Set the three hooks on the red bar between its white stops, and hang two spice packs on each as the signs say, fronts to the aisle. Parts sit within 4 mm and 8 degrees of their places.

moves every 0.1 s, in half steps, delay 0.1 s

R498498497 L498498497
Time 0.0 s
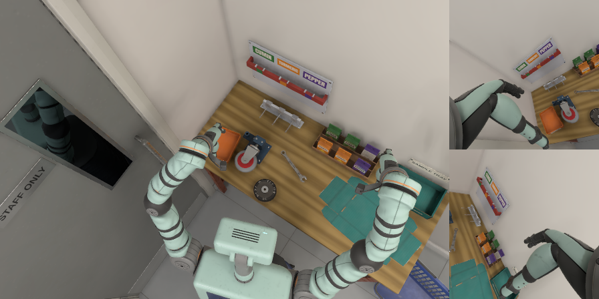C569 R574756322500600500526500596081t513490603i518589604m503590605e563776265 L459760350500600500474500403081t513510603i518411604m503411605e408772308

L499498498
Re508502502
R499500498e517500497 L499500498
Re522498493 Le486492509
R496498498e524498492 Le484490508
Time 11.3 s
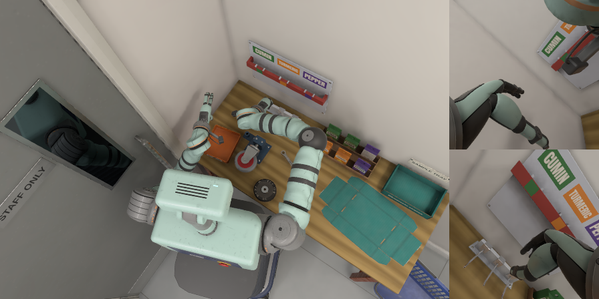C569 R496846422517598514556479580017t512519605i513560606m505536563e534778354 L440822417507577564493564424081t513510603i518411604m503410605e393857340

B509506501
hold
hold
hold
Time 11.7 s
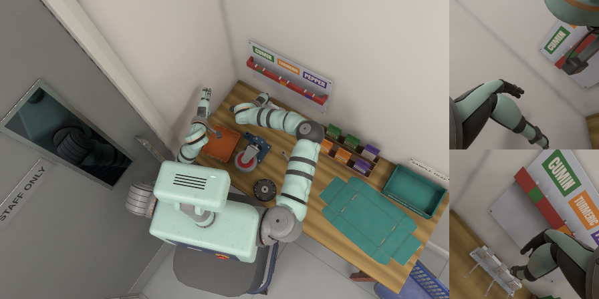C569 R495845425517598514556479580017t512519605i513560606m505536563e532778360 L439822420507576564493565424081t513510603i518411604m503410605e392857346

hold
hold
hold
hold
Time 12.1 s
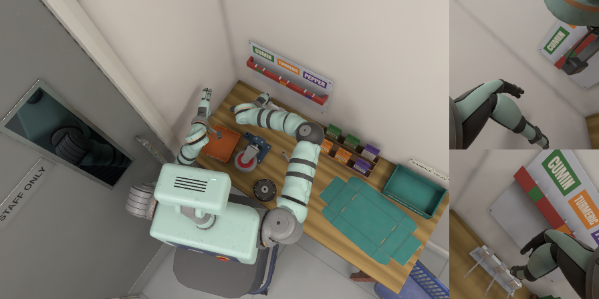C569 R495845425516598514556479580017t512519605i513560606m505536563e531779360 L439822420507576564493565424081t513510603i518411604m503410605e391857346

hold
hold
R493504504
R487516517
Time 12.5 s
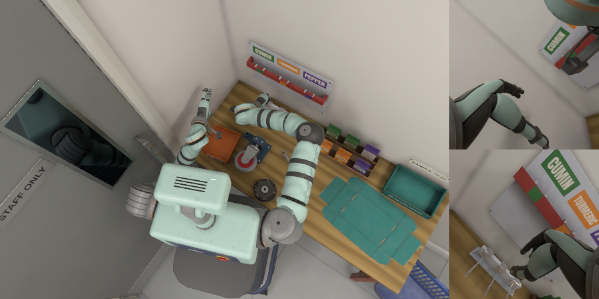C569 R495845425517598514556479580017t512519605i513560606m505536563e531778360 L439822420507576564493565424081t513510603i518411604m503410605e391857346

R485536533
R488556545
R506572551
R524580549
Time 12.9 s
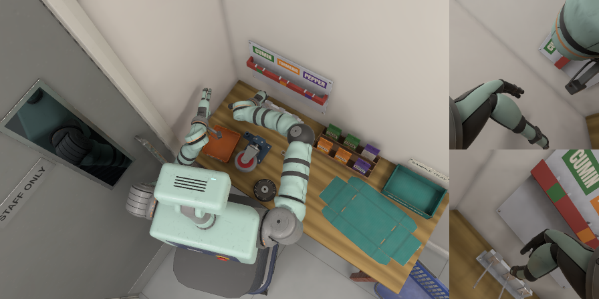C569 R492856434517598514556479580017t512519605i513560606m505536563e525786362 L439822420507576564493565424081t513510603i518411604m503410605e391857346

R527570540
R521550529
R512528516
R505510504
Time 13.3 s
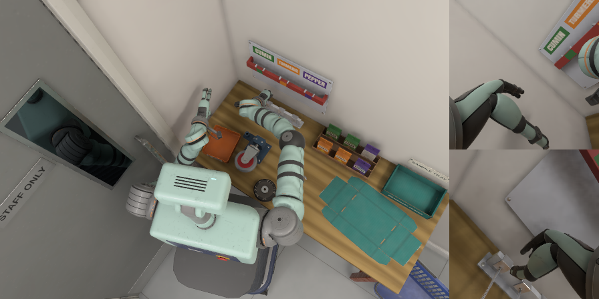C569 R497869442517598513556479580017t512519605i513560606m505536563e518799362 L439822420507576564493565424081t513510603i518411604m503410605e391857346

hold
hold
hold
R502506499
R504518502
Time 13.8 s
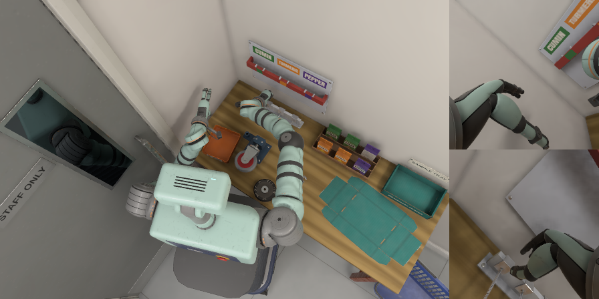C569 R497871443517598514556479580017t512519605i513560606m505536563e517801362 L439822420507576564493565424081t513510603i518411604m503410605e391857346

R503526505
R503528505t500504500i500496500
R502526503t500507500i500494500
R503518501
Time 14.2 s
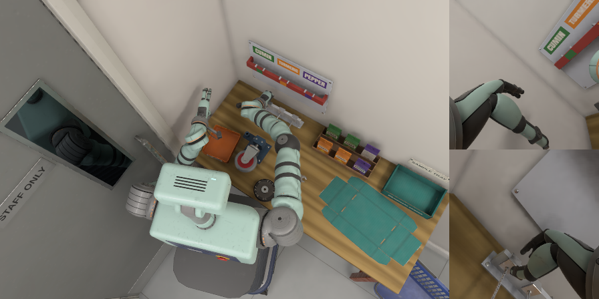C569 R498876444516598514556479580016t512519605i513559606m505536563e513806361 L439822420507576564493565424081t513510603i518411604m503410605e391857346

R502508499t500506500i500494500
R501500497t500505500i500494500
Rt500501499i500497499
R501498497t501508497i501491497m500500499
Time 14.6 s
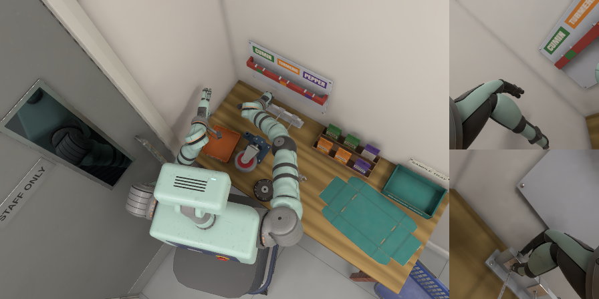C569 R498879445517598514556479580007t512525605i513554606m505536563e511808361 L439822420507576564493565424081t513510603i518411604m503410605e391857346

Rt502516494i503484493m500500497
R501494497t503521493i504480492
R501484497t502520493m500500497
R501468497m500500497e509476506
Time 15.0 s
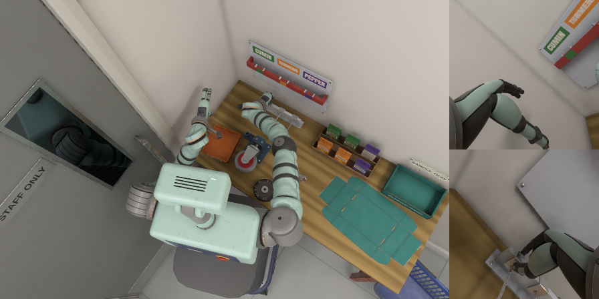C569 R498879445516598514556479580006t513526604i514552605m505537561e511808361 L439822420507576564493565424081t513510603i518411604m503410605e391857346

R500450496e518462510
R496434493m500500497e524456511
R484416489e524446508
R474400485e522434505
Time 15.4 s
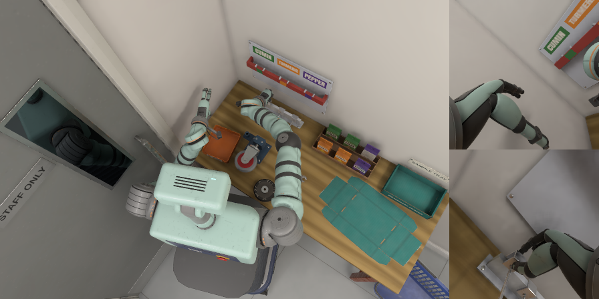C569 R498870445517598515556479580005t513527604i518552605m505537557e515800362 L439822420507576564493565424081t513510603i518411604m503410605e391857346

R470388486t505519493m500500498
R470380490
R475380502t507519493m500500498
R480378510
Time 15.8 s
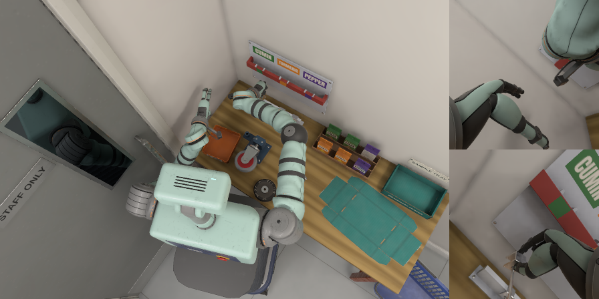C569 R492847442517598515556478580005t510527604i518552605m505537555e519785363 L439822420507576564493565424081t513510603i518411604m503410605e391857346

R484378512e481442500
R486382511t507519493i499481492m500501499e477442498
R491398515
R498418520
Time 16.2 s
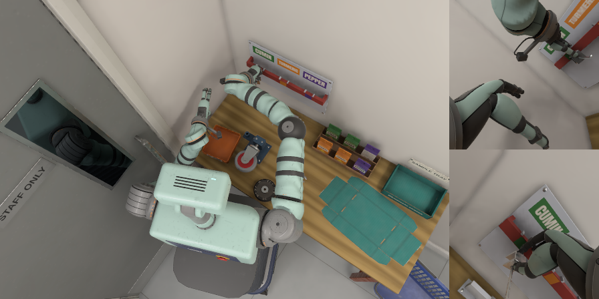C569 R488821445516598514556479580005t512527604i518552605m505537554e516772363 L439822420507576564493565424081t513510603i518411604m503410605e391857346

R512448530t507520492i497480491
R522474536500500500500
R520490525
R511496510t502520492i503483493m500500499
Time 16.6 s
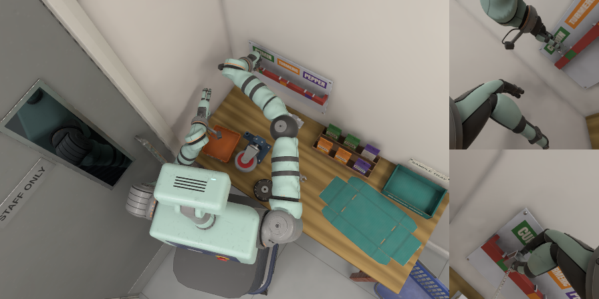C569 R490809452516598513556480580006t517526604i513551605m505538553e510770363 L439822420507576564493565424081t513510603i518411604m503410605e391857346

hold
R502496496t497519493
hold
hold
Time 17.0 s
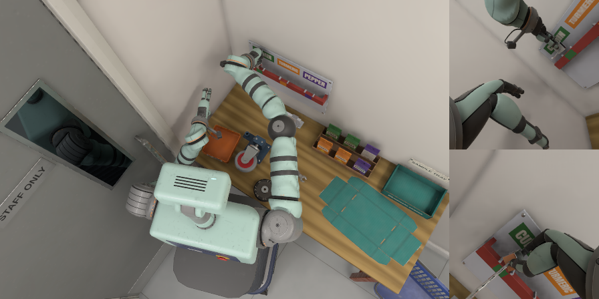C569 R491809454516598514556479580005t520527604i513552605m505538552e509770363 L439822420507576564493565424081t513510603i518411604m503410605e391857346

R501498497499492498500
R502498499495482496500t497518493
R505500497489468493500
R507500496486460492500
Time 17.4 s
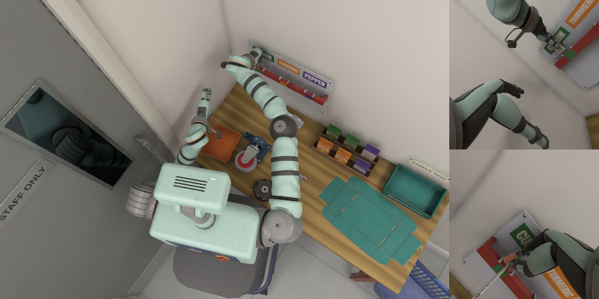C569 R491809454517598513550480584005t519527604i513552605m505538552e510770363 L439822420507576564493565424081t513510603i518411604m503410605e391857346

R505498497489464493500t497518493i504481492
R503498498492476495500
R501498497494488499500
hold
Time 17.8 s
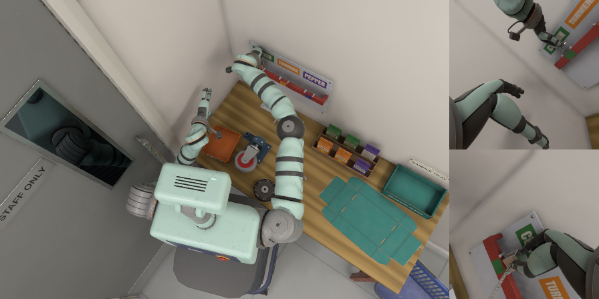C569 R492809454520598509526486595006t515527604i517552605m505538552e516771363 L439822420507576564493565424081t513510603i518411604m503410605e391857346

hold
Rt505518494i497481492
R502496496503502501500t507517495i497482493
R502496496507514503500t507515495i498485494
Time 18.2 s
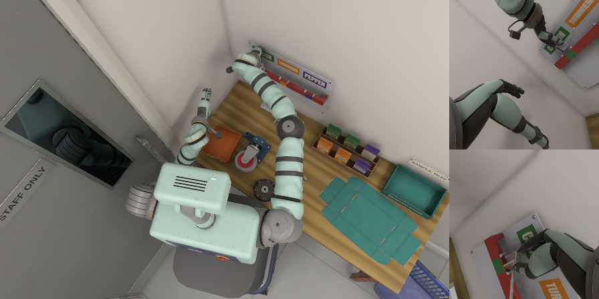C569 R492809454519598508525487596005t510527604i518552605m505538552e516771363 L439822420507576564493565424081t513510603i518411604m503410605e391857346

R500494496512528504500t505514496i502488496
R497492495512534504500t502513496i502489497
R497494495512532504500t500512496i501490497
R498496497508520502500t499511497i501491497
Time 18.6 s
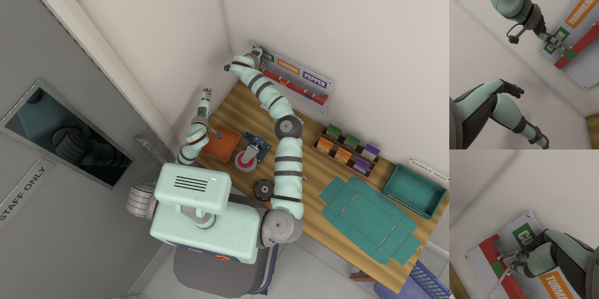C569 R492809454518598512541481589006t516526605i513552605m505538552e513771363 L439822420507576564493565424081t513510603i518411604m503410605e391857346

Rt499510497
hold
hold
Rt500509497
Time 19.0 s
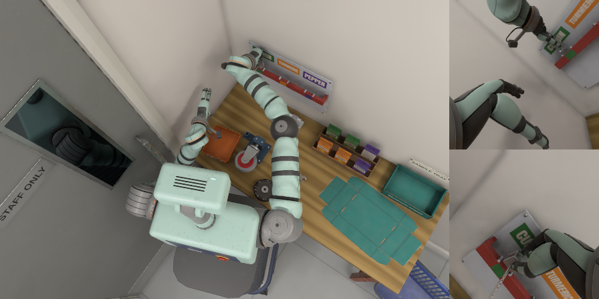C569 R492809454519597514549479584006t515526604i513552605m505538552e511771363 L439822420507576564493565424081t513510603i518411604m503410605e391857346

hold
Rt499509497i501491497
hold
hold
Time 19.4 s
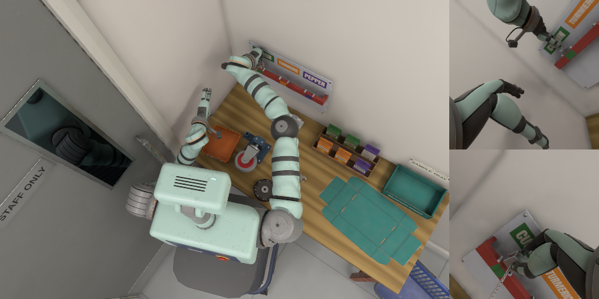C569 R492809454519597514549479585007t514525604i513552605m505538552e511771363 L439822420507576564493565424081t513510603i518411604m503410605e391857346

R501504497496498500500
R499512498488494500500
R499514498
R501514497
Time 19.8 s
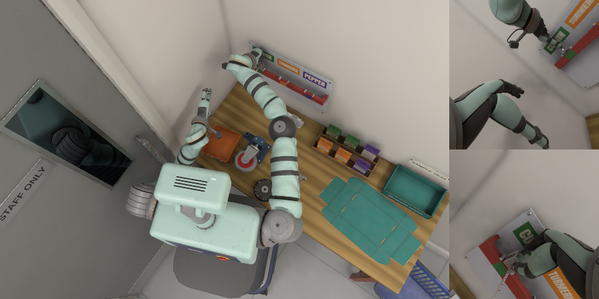C569 R491811454518598509547483587007t514525604i513552605m505538552e509772364 L439822420507576564493565424081t513510603i518411604m503410605e391857346

R502516496
R502518496
R502520496e495506503
R501520497
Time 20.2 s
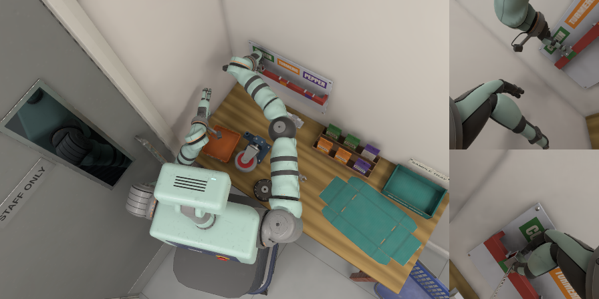C569 R492815454518598509547483587007t514526604i513552605m505538552e509774364 L439822420507576564493565424081t513510603i518411604m503410605e391857346

R501518497
R501516497
hold
hold
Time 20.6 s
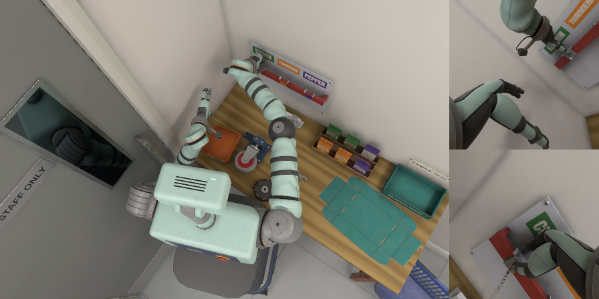C569 R492820455518598509547483587007t514526604i513552605m505538552e509776364 L439822420507576564493565424081t513510603i518411604m503410605e391857346

Rt499509498
hold
Rt499507498i501493498
Rt500502499i501498499
R501494497t500499500i500501500
R501484497t500499500i500501500
R501474494t500498500i500502500
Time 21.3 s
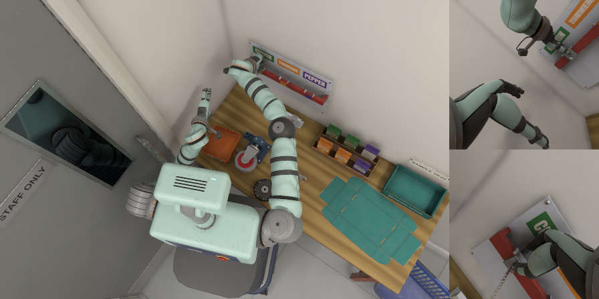C569 R491819455518598509547483587008t514525604i513554605m505538552e509776364 L439822420507576564493565424081t513510603i518411604m503410605e391857346

R503466489t500498500i500502500
R503464479t500498500i500502500
R508480457t500496500i500504500m500499503
R513502435t499496500i500504500m500499506
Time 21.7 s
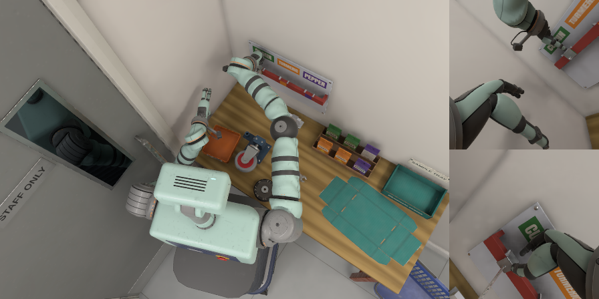C569 R492813453518598509547483587011t514523604i513556605m505538552e512772364 L439822420507576564493565424081t513510603i518411604m503410605e391857346

R520522419499500498500m500499507
R523538417498502497500m500499506
R525560435496506493500m500500505e540508489
R527580457494508490500m500500502e514524500
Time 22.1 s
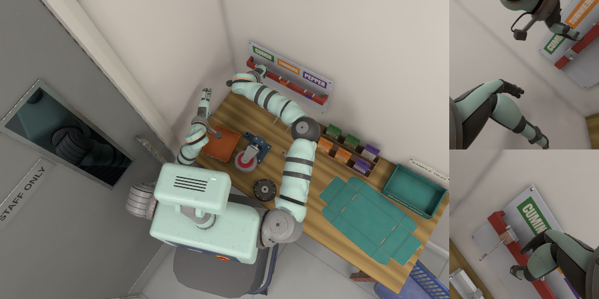C569 R496818437520597510546482587016t513519604i513560605m505536559e529768360 L439822420507576564493565424081t513510603i518411604m503410605e391857346

R530598472493510488500m500501502e501540506
R530606481494510487500
R533604489497508488500
R532608494496506490500
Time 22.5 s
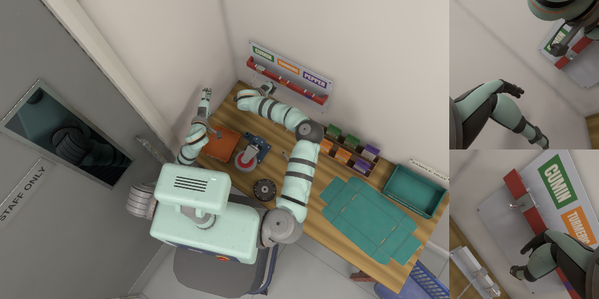C569 R502838431529596505551481584017t513519604i513560605m505536562e530776360 L439822420507576564493565424081t513510603i518411604m503410605e392857346

R530604502
R529598508
R521578508502500499500
R514554508
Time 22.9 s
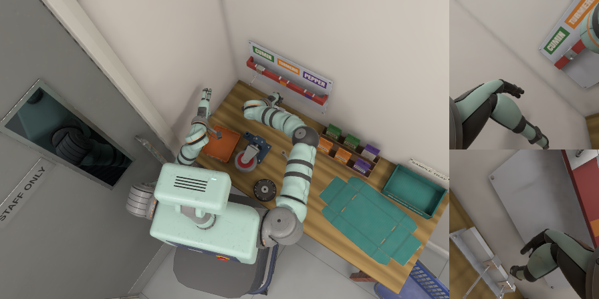C569 R510862431533594502552480583017t513519604i513560605m505537562e528792361 L439822420507576564493565424081t513510603i518411604m503410605e392857346

R508530505
R503510501
hold
R501498497
